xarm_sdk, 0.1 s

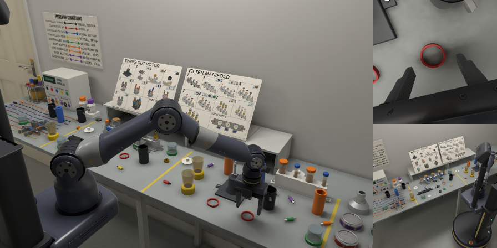R 417 -513 51, 0 1 -100, 0 -100 -1, 73. Base. Camera -505 -830 853, 76 49 -43, 54 -84 -1
arm.set_servo_cartesian([417.0, -513.0, 51.1, -179.6, -0.1, 0.1])
arm.set_gripper_position(562)
base.move(0.0, 0.0, 0.0)

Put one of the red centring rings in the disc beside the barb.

arm.set_servo_cartesian([416.7, -512.8, 49.1, -179.8, -0.1, 0.1])
base.move(0.0, 0.1, 0.0)
